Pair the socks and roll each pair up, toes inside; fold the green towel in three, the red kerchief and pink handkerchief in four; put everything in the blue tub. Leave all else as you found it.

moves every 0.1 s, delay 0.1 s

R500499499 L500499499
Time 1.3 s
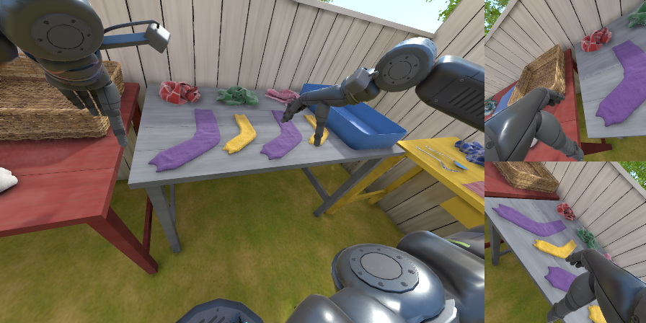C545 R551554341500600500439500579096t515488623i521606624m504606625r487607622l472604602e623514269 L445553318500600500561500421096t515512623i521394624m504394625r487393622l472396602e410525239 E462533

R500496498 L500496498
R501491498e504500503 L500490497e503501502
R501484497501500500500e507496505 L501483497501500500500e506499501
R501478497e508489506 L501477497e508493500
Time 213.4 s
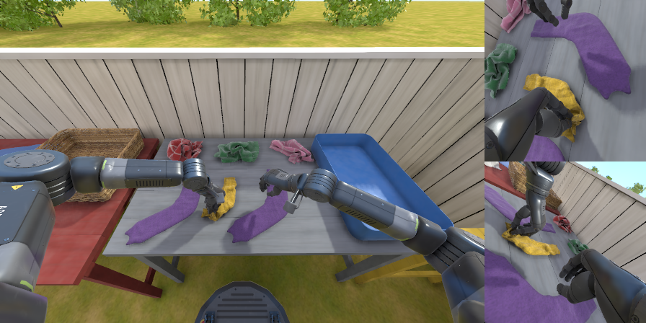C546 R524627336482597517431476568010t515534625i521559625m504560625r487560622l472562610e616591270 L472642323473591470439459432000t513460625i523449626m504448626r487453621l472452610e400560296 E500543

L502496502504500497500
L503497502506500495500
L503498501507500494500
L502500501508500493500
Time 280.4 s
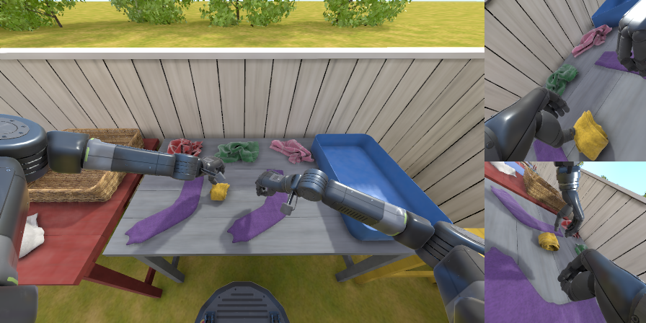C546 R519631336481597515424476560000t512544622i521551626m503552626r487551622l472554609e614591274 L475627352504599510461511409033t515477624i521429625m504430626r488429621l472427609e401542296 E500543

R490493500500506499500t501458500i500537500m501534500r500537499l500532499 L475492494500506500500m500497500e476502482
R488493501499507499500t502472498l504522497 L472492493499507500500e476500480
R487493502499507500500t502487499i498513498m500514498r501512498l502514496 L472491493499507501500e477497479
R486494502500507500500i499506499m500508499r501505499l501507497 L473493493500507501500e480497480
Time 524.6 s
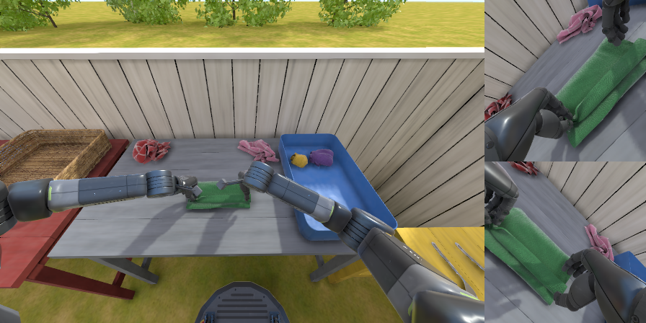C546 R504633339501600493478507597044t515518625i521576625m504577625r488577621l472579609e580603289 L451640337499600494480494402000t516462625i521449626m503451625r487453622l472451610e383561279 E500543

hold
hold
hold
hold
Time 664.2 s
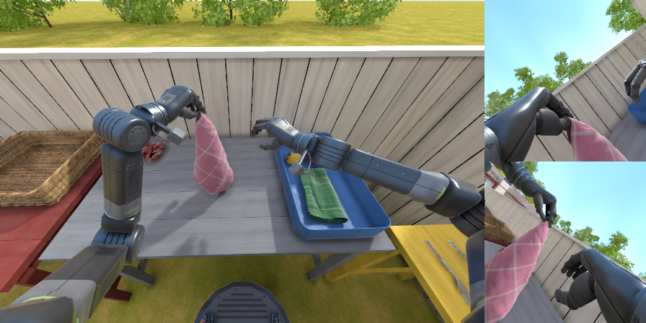C546 R515580355449571549449429549034t515522624i521571626m504571625r487572622l472574609e620567281 L469557359529570565471571436000t516456624i522449626m506452626r488453622l473451610e423608282 E500543

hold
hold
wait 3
L500494499500498500500
L500488499500496500500
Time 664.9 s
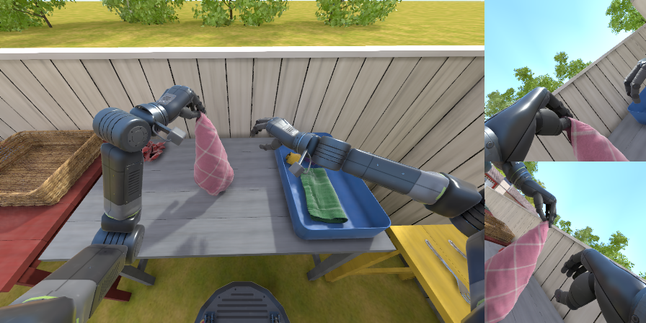C546 R515580355449571549449429549034t515522624i521571626m504571625r487572622l472574609e620567281 L469557359529570565471571436000t516456624i522449626m506452626r488453622l473451610e423608282 E500543

L501481500499494500500
L501478501499492500500
L501477501500490500500
L501479500500488500500
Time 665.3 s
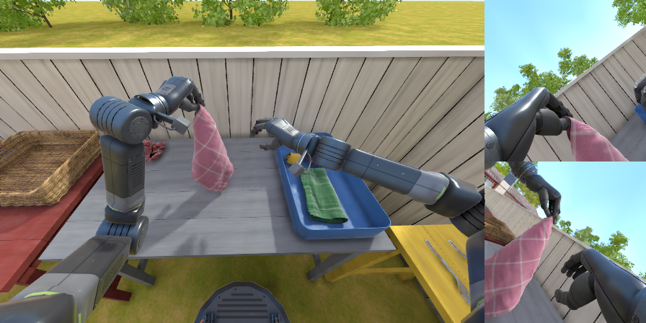C546 R515580355449571550449429549034t515522624i521571626m504571625r487572622l472574609e620567281 L469551360523571567477571433000t516456624i522449626m506452626r488453622l473451610e425603287 E500543

L501484500500488500500
L501488501500488500500e505487512
L500491501500487500500e498485511
L499492501500487500500e499485510
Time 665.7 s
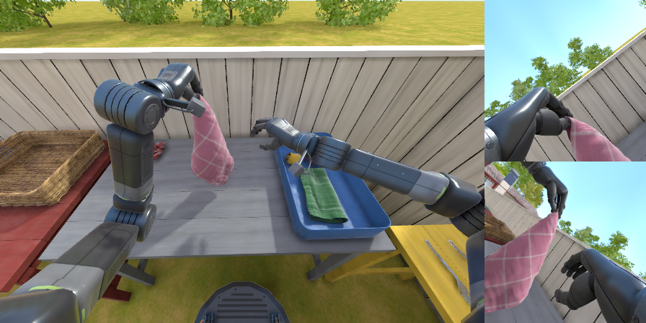C546 R515580355449571549449429549034t515522624i521571626m504571625r487572622l472574609e619567280 L469544361512571569488571430000t516456624i522448626m506452626r488453622l473451610e430597293 E500543

L499492501500488500500e500485509
L500493501500488500500e499483510
L500493501500487500500e502484510
L500494501500487500500e507487509
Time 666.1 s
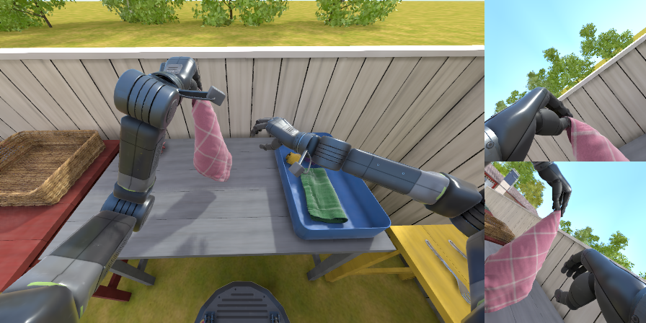C546 R515580355449571550449429549034t515522624i521571626m504571625r487572622l472574609e619567280 L469541362499571570501570429000t516456624i522448626m506453625r488453622l473451610e429590297 E500543

L499494501500487501500e505485509
L499495502500488501500e501483509
L498495502500488500500e503485508
L498496501500487500500e508487507
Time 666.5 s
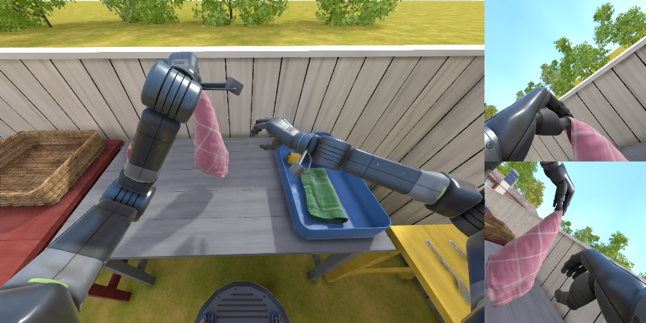C546 R515580355449571549449429549034t515522624i521571626m504571625r487572622l472574609e619567280 L468539362486571569514571430000t516456624i522448626m506453625r488453622l473451610e431584301 E500543

L498497501500487500500
L498498501500488500500
L498498501500490500500
L498499501500493500500
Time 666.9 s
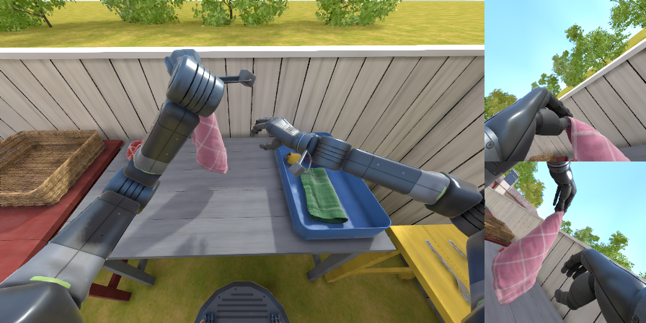C546 R515580355449571550449429549034t515522624i521571626m504571625r487572622l472574609e619567280 L467539363474571565526571434000t517456624i522448626m506454625r488453622l473451610e434579304 E500543

L499499500500496500500
hold
hold
hold
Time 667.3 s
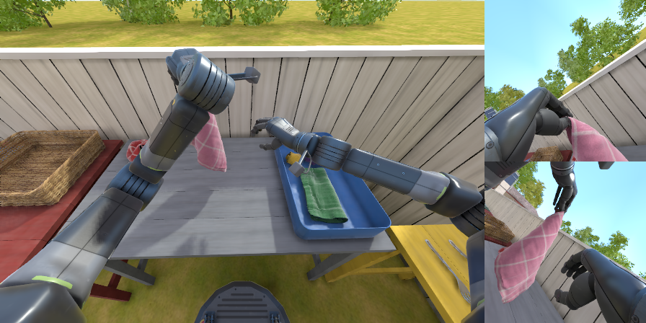C546 R515580355449571549449429549034t515522624i521571626m504571625r487572622l472574609e619567280 L467538364469571563531570436000t517456624i522448626m506454625r488453622l473451610e436578305 E500543

hold
L498499499
hold
L498499499
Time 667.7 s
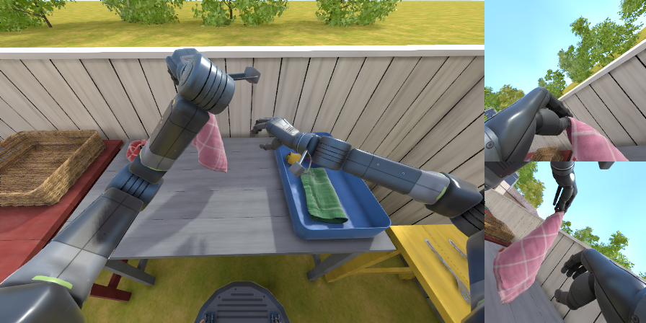C546 R515580355449571549449429549034t515522624i521571626m504571625r487572622l472574609e619567280 L467538364469571563531570436000t517456624i522448626m506454625r488453622l473451610e436578305 E500543

hold
hold
hold
hold
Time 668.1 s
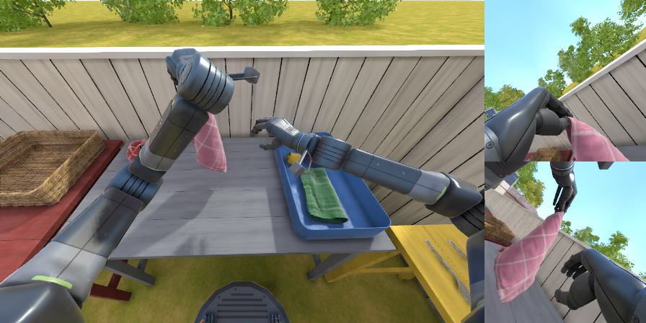C546 R515580355449571549449429549034t515522624i521571626m504571625r487572622l472574609e619567280 L467538364469571563531570436000t517456624i522448626m506454625r488453622l473451610e436578305 E500543

hold
hold
hold
hold
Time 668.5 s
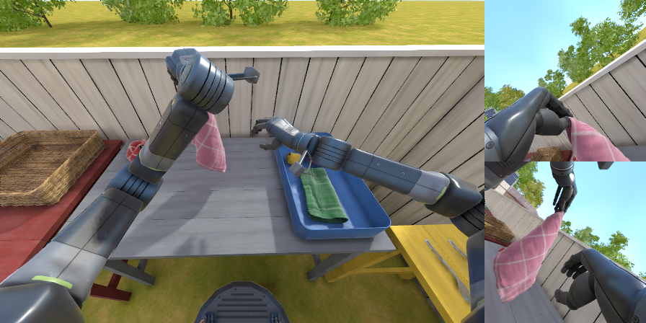C546 R515580355449571549449429549034t515522624i521571626m504571625r487572622l472574609e619567280 L467538364469571563531570436000t517456624i522448626m506454625r488453622l473451610e436578305 E500543

hold
B500504500
B500514500
B500528500
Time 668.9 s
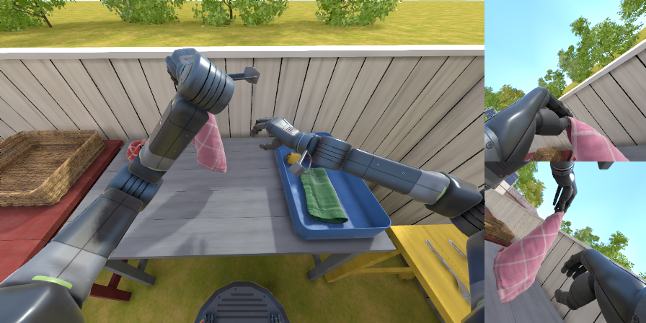C546 R515580355449570549449429549034t515522624i521571626m504571625r487572622l472574609e619567280 L467538364469571563531571436000t517456624i522448626m506454625r488453622l473451610e436578305 E500543

B500541500
B500551500
B500558500
B500561500
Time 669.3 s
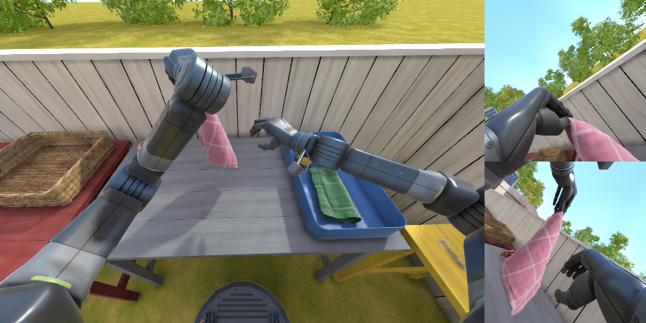C546 R513580355449571549449429549034t515522624i521571626m504571625r487572622l472574609e617567281 L465538364469571563531570436000t517456624i522448626m506454625r488453622l473451610e434578304 E500543

B500562500
B500560500
B500554500
B500546501
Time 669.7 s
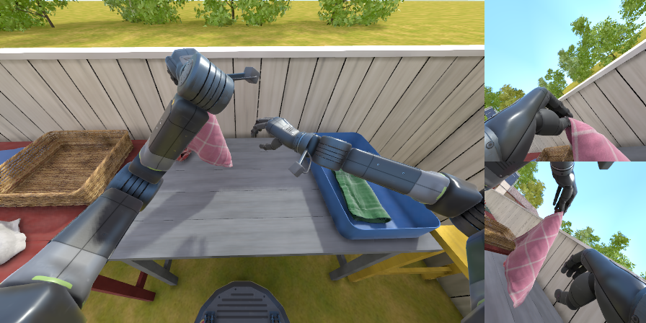C546 R515580355449571549449429549034t515522624i521571626m504571625r487572622l472574609e620567280 L467538364469571563531570436000t517456624i522448626m506454625r488453622l473451610e436578305 E500543

B500537500
B500525500
B500511500
hold
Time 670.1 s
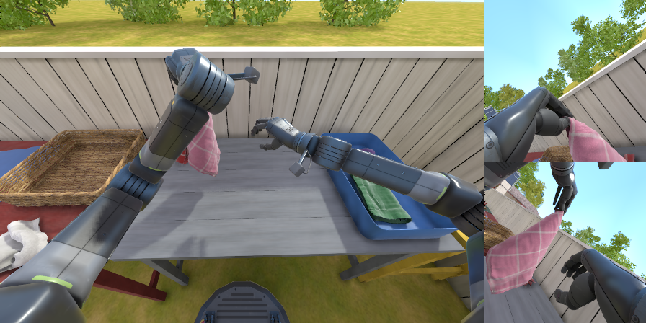C546 R515580355450571550449429549034t515522624i521571626m504571625r487572622l472574609e621567280 L467539364469571563531570436000t517456624i522448626m506454625r488453622l473451610e438578305 E500543

hold
hold
hold
hold
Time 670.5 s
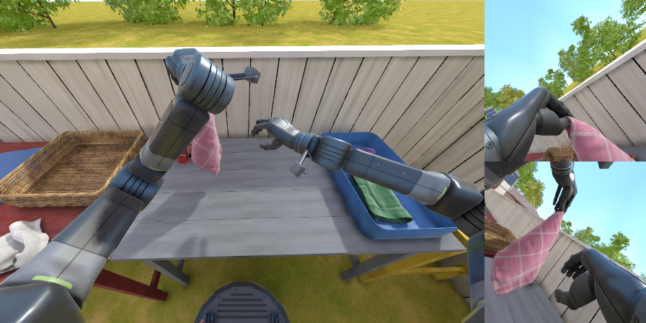C546 R515580355449570549449429549034t515522624i521571626m504571625r487572622l472574609e618567280 L467538364469571563531571436000t517456624i522448626m506454625r488453622l473451610e435578305 E500543

hold
hold
hold
hold
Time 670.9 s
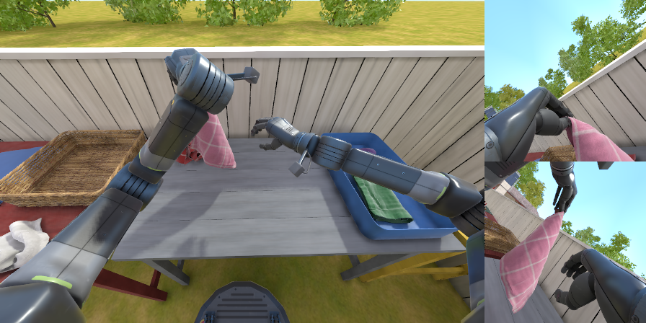C546 R515580355449571550449429549034t515522624i521571626m504571625r487572622l472574609e620567280 L467539364469571563531570436000t517456624i522448626m506454625r488453622l473451610e436578305 E500543

hold
hold
hold
hold
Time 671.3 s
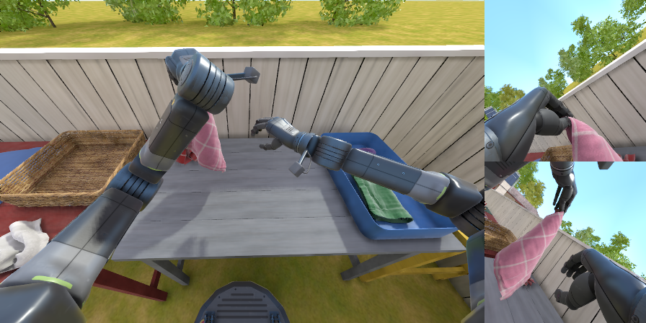C546 R515580355449571549449429549034t515522624i521571626m504571625r487572622l472574609e619567280 L467538364469571563531570436000t517456624i522448626m506454625r488453622l473451610e436578305 E500543

R500499498501499501500 L499498498500503500500
R501499497502498502500 L499497496500508500500
R503500496503497503500 L499496494500513500500
R503500496503497504500 L499495493500516500500
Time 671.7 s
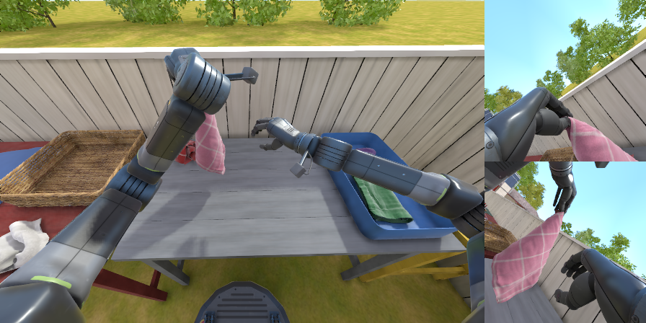C546 R515580354448569550450428547034t515522624i521571626m504571625r487572622l472574609e620568279 L467538363472571565527570435000t517456624i522448626m506454625r488453622l473451610e435579304 E500543

R503500495503496505500 L499495493500517500500
R502500495504496505500 L499494494500517499500
R503501495504496505500 L499495494500518499500
R503501496504496505500 L499494493500518500500
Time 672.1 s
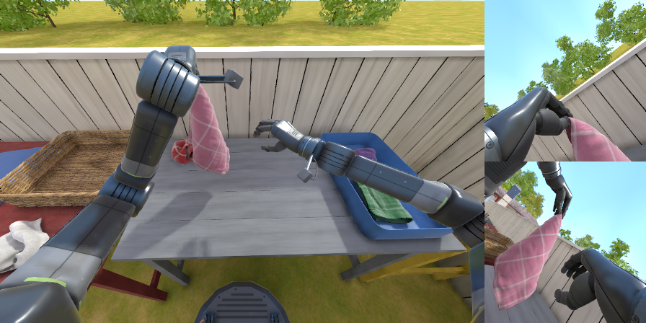C546 R516580353441563550452422541034t515522624i521571626m504571625r487572622l472574609e621572276 L468536362489571569511570430000t516456624i522448626m506453626r488453622l473451610e430582302 E500543

R503500496504496505500 L499494493500517500500
R502500496504496505500 L499494494500518500500e483504494
R502501495504496505500 L499495494501518500500
R501501495504496505500 L499494493501518499500
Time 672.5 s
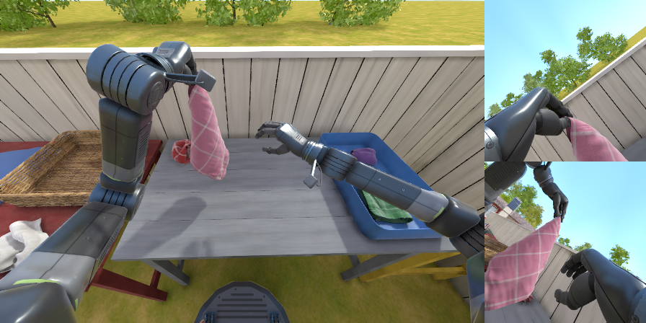C546 R518580352433556550456417534034t515522624i521571626m504571625r487572622l472574609e622578273 L469534359507571570493570429000t516456624i522448626m506452626r488453622l473451610e424584299 E500543

R501500496504496505500 L499494493500518499500
R501500496504496505500 L499494494500517500500
R501501496503496505500 L500495494500517500500
R501501496503496505500 L500495494500518500500
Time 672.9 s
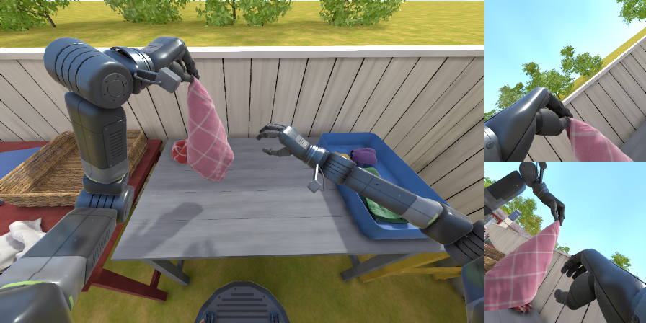C546 R519581350427548548460412527034t515522624i521571626m504571625r487572622l472574609e621583270 L469532357524571566475571434000t515456624i522449626m506452626r488453622l473451610e418585297 E500543

R501500496504496505500 L499494494500518500500
R501501496504496505500 L499494494500518500500
R500500496503496506500 L500494494500518499500
R500501496503496506500 L500494494500518499500
